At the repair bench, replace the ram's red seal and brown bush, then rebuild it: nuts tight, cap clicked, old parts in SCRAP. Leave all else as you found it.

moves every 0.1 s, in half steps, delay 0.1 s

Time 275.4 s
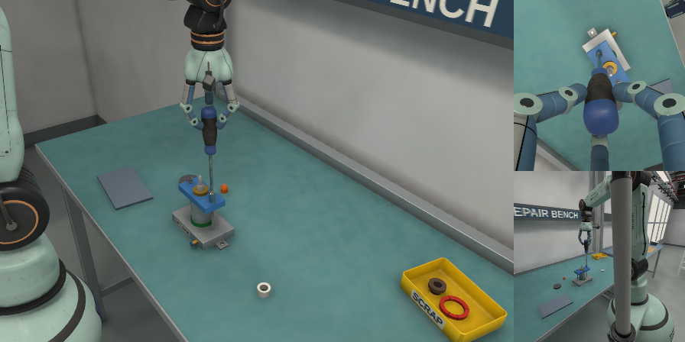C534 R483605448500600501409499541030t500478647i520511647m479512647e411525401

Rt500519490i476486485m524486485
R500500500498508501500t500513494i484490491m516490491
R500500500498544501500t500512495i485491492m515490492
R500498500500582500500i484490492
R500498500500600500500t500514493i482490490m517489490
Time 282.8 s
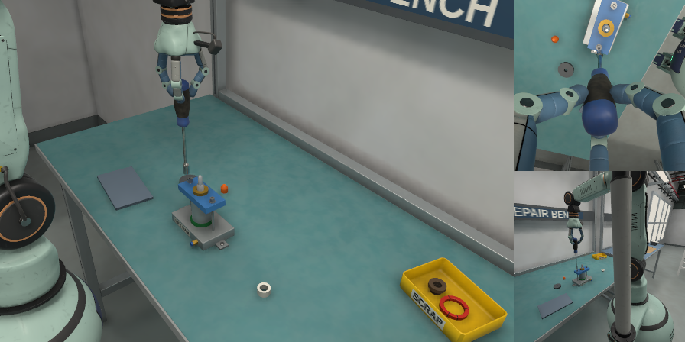C534 R466599468500600501412500452027t500479646i518510646m481511646e411525401

R499500498i478483485
R494502487504500496500
R488506477509500491500
R484506472513500489500
R484506472514500488500
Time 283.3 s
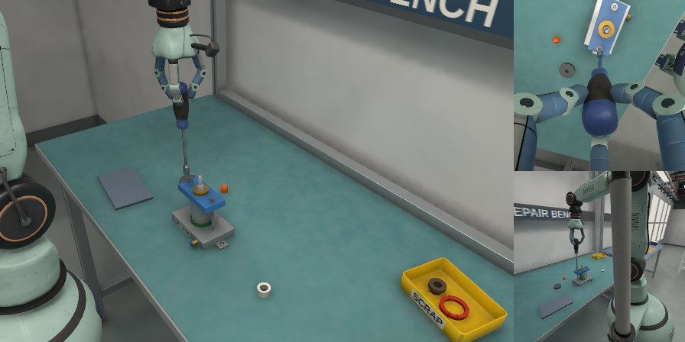C534 R465600465503600504413505452027t500479646i518509646m481511646e408525397

R487506473513500489500
R488508475512500492500
R493508486506500495500m522484486
R497506495
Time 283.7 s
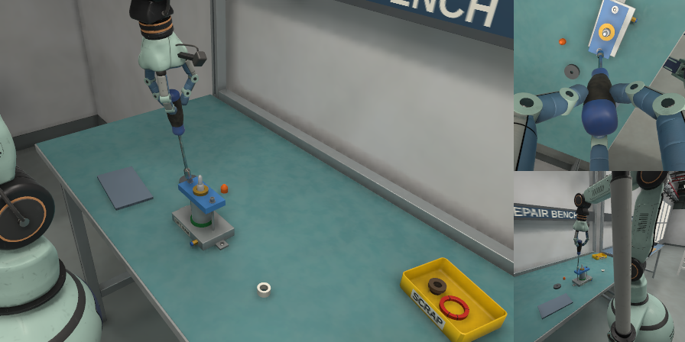C534 R462602460511599514413516453026t500479646i518509646m481511646e399525387

R500506500
R501506502501504502500
R500504500504532504500
R500502500508562507500
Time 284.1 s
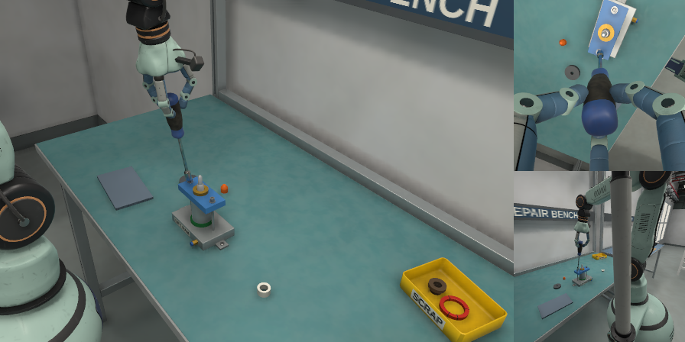C534 R462603459511598514413517454026t500479646i518509646m481511646e398525387

R499502503509576509500
R499502503507578510500
R498502501507578510500
R498502501509578509500
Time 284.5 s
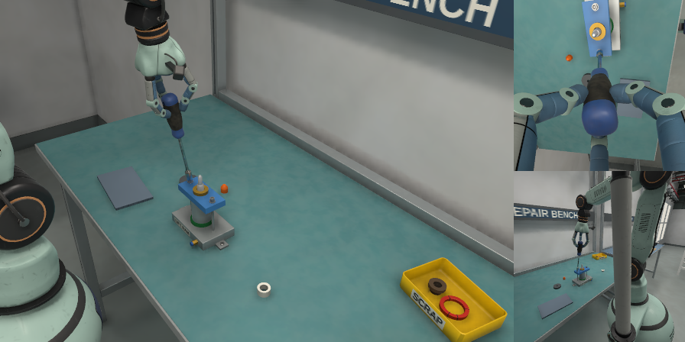C534 R462603459512598514401513496026t500479646i518509646m481511646e399525386

R501502502509578509500
R501502502510578511500
R499502503510578511500
R499502503509578509500
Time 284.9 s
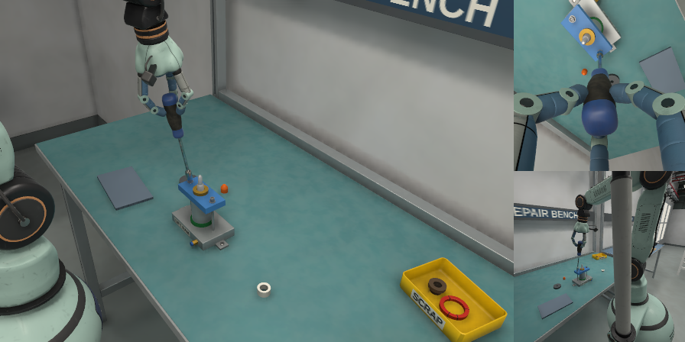C534 R462603460513598514419503559026t500479646i518509646m481511646e399525386

R502502504507578510500
R504500504507578510500
R505498506507578510500
R504498507507578510500
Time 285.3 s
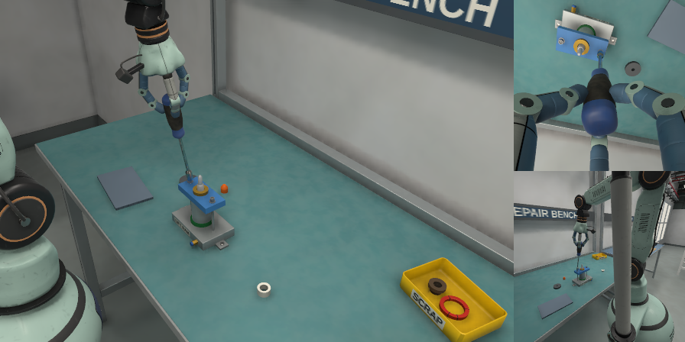C534 R462604460513598512465493594027t500479646i518509646m481511646e400525387

R504500507505578511500
R506498508505578511500
R511498513504578512500t500522488i477485485m522483486
R512500514500578513500
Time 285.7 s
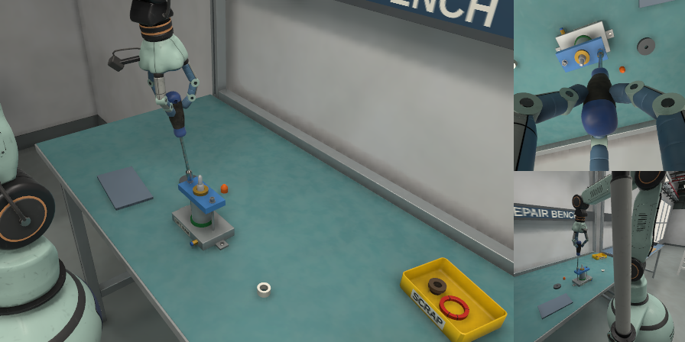C534 R463603462511599509523488597027t500479646i518509646m481511646e402524390

R514500515497580513500
R517500516496580511500
R517500516495578509500
R514502515495580509500
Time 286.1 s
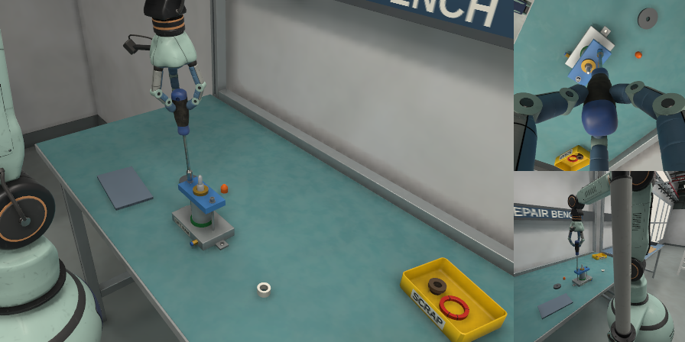C534 R466603465505600503574494567026t500479646i518509646m481511646e408525397

R512502512496590506500t500523488i477484485m523482485
R509502509496602504500
R506502504498608501500
R504502500499608498500
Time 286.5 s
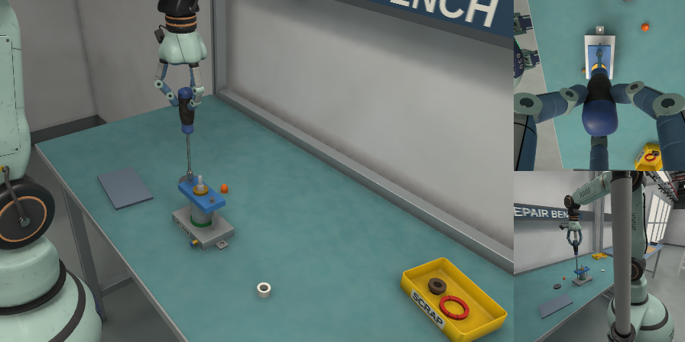C534 R468604468499600499600501506026t500479646i518509646m481511646e413525403

R501502497499610498500
R501502497499610498500
R502502499501608497500
R502502499501608497500
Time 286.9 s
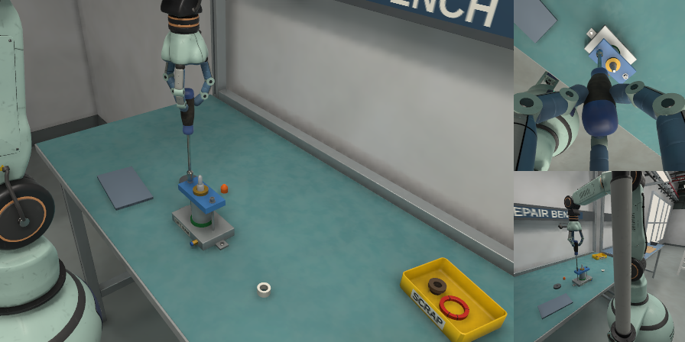C534 R469604467499600499573500431026t500479646i518509646m481511646e414526404

R501502497500608500500
R498502496500608500500
R499500498499608498500
R499500498499600498500
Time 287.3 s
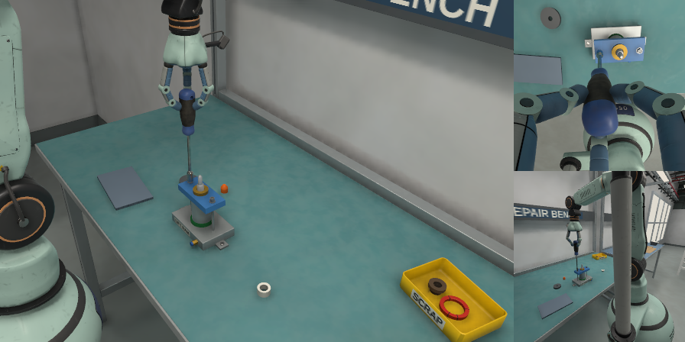C534 R469604467498600501500501400026t500479646i518509646m481511646e413525403

R499500498500562500500
R499500498500524500500
R500500500
hold
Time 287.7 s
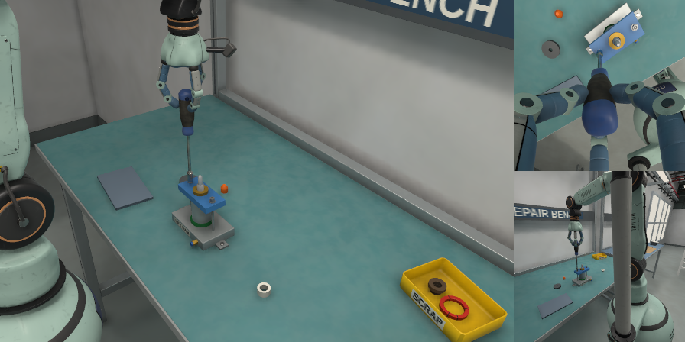C534 R469604467499600501453501411026t500479646i518509646m481511646e413525402

R500500500500500500500t500517492i482488490m517487490
R500500500t500506497i494496497m506495497
Rt500499500i501500500m499500500
Rt500497500i503501500m497501500
Rt500496500i504502500m496502500
Rt500493500i506504500m494503500
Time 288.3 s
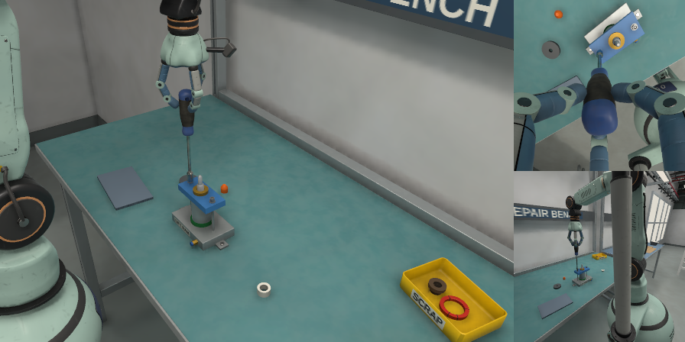C534 R469604467499600501453501412031t500477646i520510646m479512646e413525402

Rm496503500
Rt500497500
hold
hold
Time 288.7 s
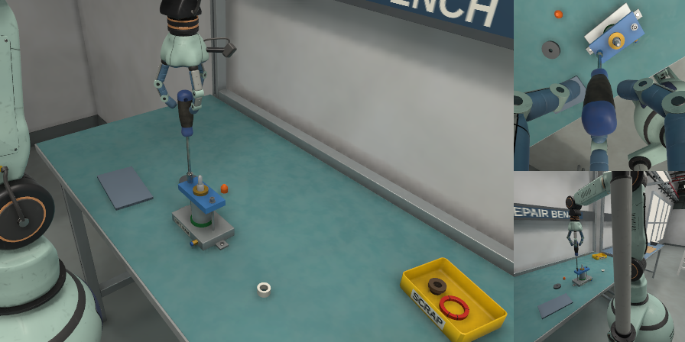C534 R469604467499600501453501412044t500470646i526514646m474515646e413525402

hold
R497502499499500498500
R495502498498492496500
R497502499499456498500
R500500500500416500500
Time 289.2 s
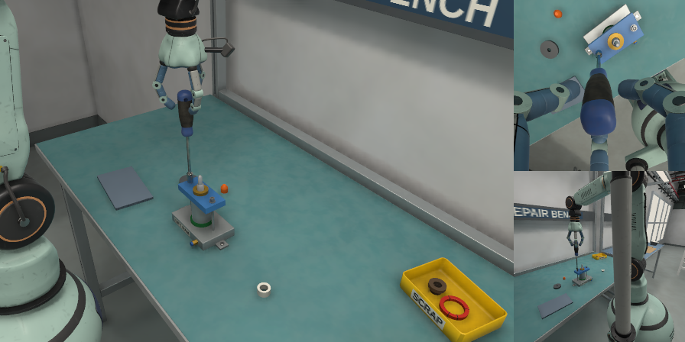C534 R468605466500600501455501411044t500470646i526514646m474515646e412525402

R500500500500396500500
R500500500500394500500
R500500500500394500500
R500500500500394500500
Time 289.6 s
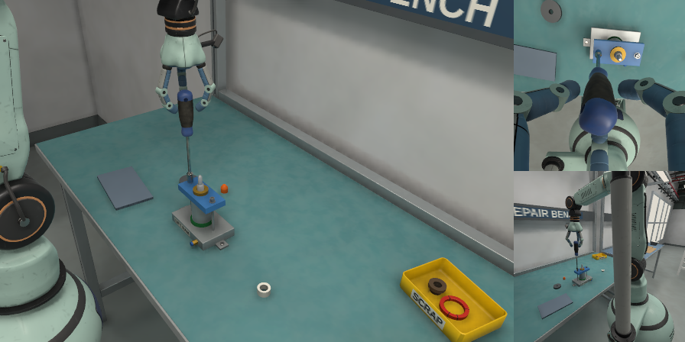C534 R468605466501600500533500406044t500470646i526514646m474515646e412525402

R500500500500392500500
R500500500498392501500
R500500500498394501500
R500500500501392502500
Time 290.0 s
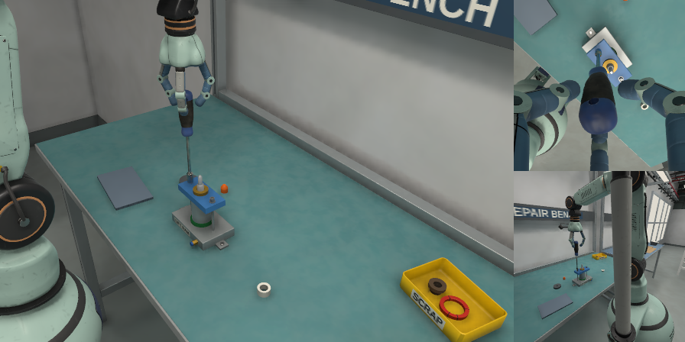C534 R468605466501600500591499458044t500470646i526514646m474515646e412525402

R500500500501394502500
R500500500500394500500
R500500500500392500500
R500500500498394501500
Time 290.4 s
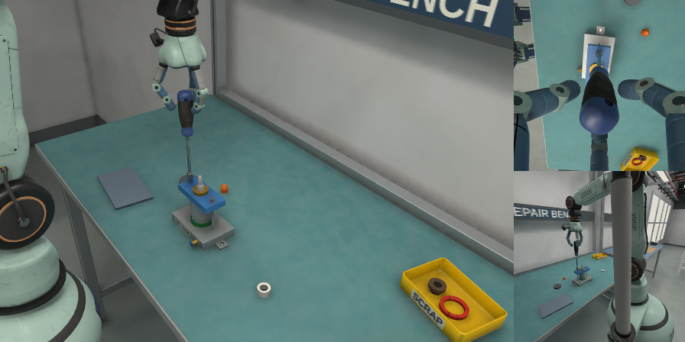C534 R468605467501600501593499536044t500470646i526514646m474515646e412525402

R500500500498392501500
R500500500500392500500
R500500500500394500500
R500500500500394500500
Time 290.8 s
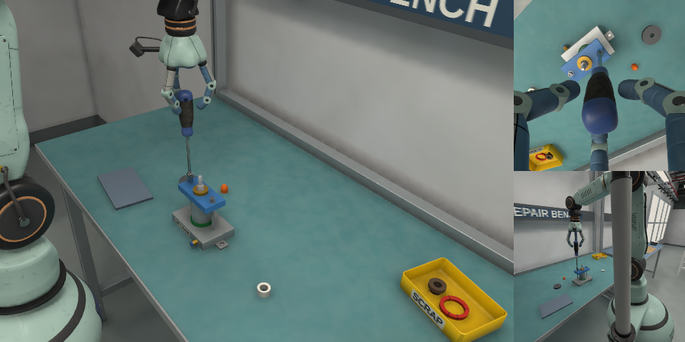C534 R468605466501600501539499592044t500470646i526514646m474515646e412525402

R500500500498392501500
R500500500498392501500
R500500500500392500500
R500500500500394500500
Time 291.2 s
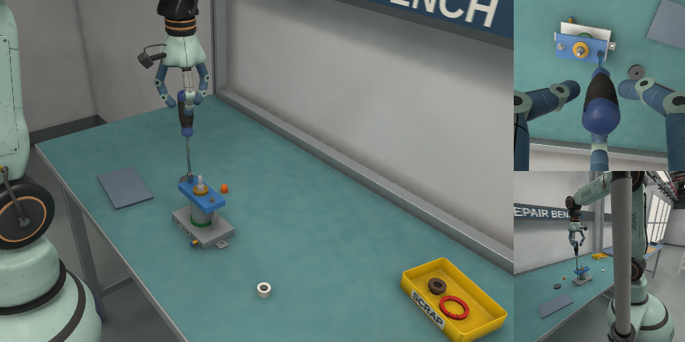C534 R468605466501600500461500592044t500470646i526514646m474515646e412525402

R500500500500394500500
R500500500500392500500
R500500500500392500500
R500500500498400501500
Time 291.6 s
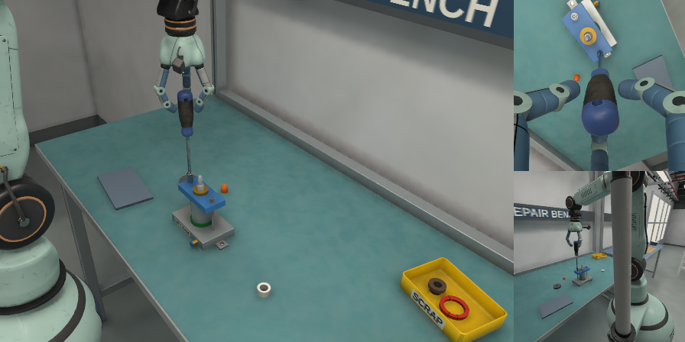C534 R468605466501600501407500536044t500470646i526514646m474515646e412525402

R500500500498438501500
R500500500500478500500
R500500500
hold
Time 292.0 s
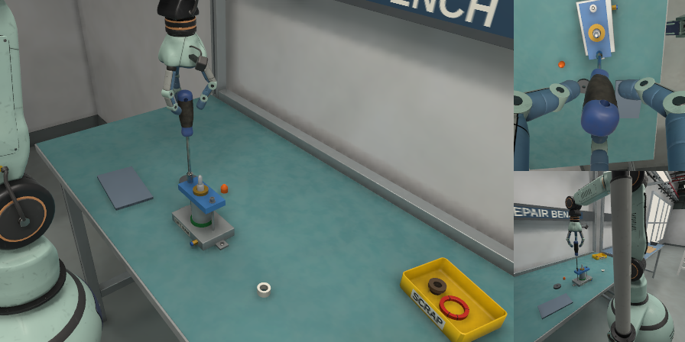C534 R468605466501600500400501498044t500470646i526514646m474515646e412525402

Rt500505500i496498500m504497500
Rt500502500i498499500m502499500
Rt500509497i487493495m512493495
Rt500504500i496498500m504498500
hold
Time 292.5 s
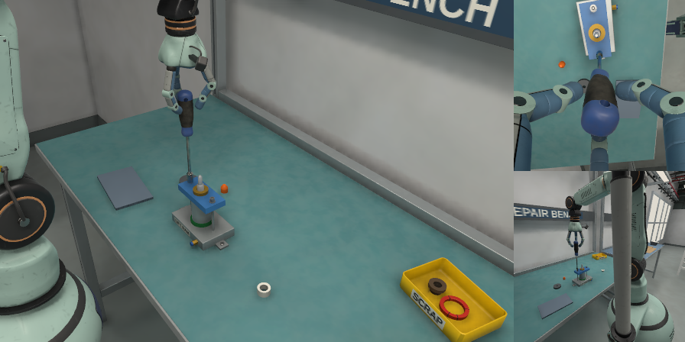C534 R468605466501600500400501499038t500473646i523513646m476514646e412525402

Rt500503499i495498499m505498499
Rt500512494i482490491m517490491
Rt500521489i473484482m527484482
Ri473485482m527485482
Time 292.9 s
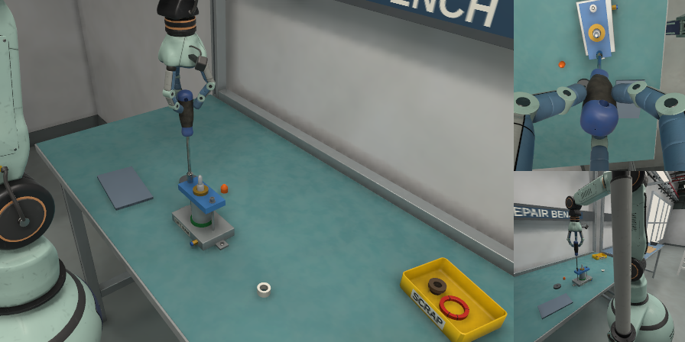C534 R468605466501600500400501499029t500477645i519511646m480511646e412525402

hold
R500498500500506500500
R500498500500544500500
R500498500500584500500
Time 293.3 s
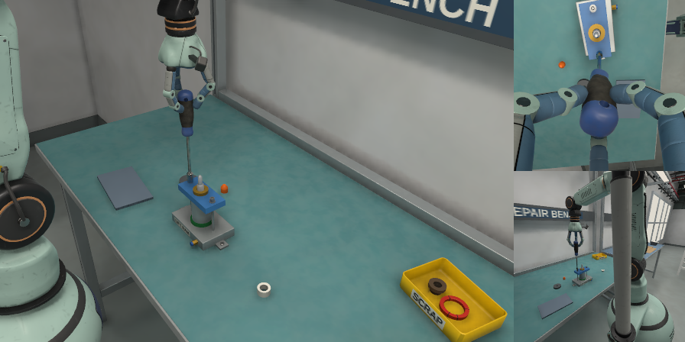C534 R468605466501600500400501501026t500479645i518510645m481510645e412525402

R500498500500604500500
R500498500502606499500
R500498500502606499500
R500498500500606500500
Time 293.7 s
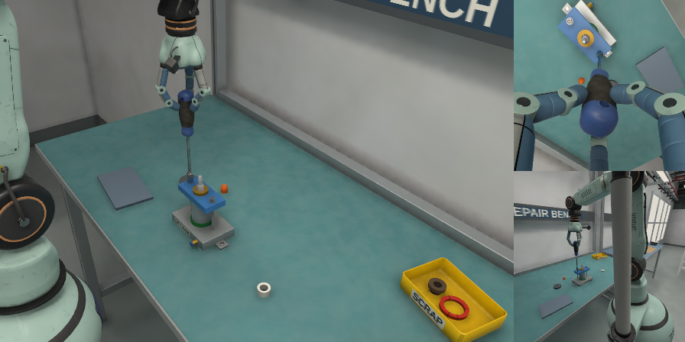C534 R468605466500600501424500565026t500479645i518510645m481510645e412525402

R500498500500606500500
R500498500500608500500
R500498500500608500500
R500498500500606500500
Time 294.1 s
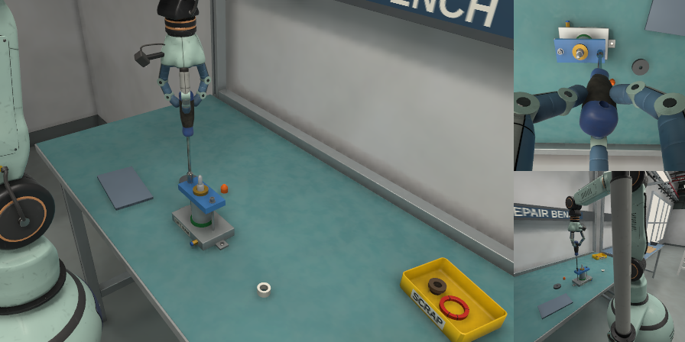C534 R468605466500600501494499600026t500479645i518510645m481510645e412525402

R500498500500606500500
R500498500499606498500m527487482
R500500500499608498500
R500500500502608499500
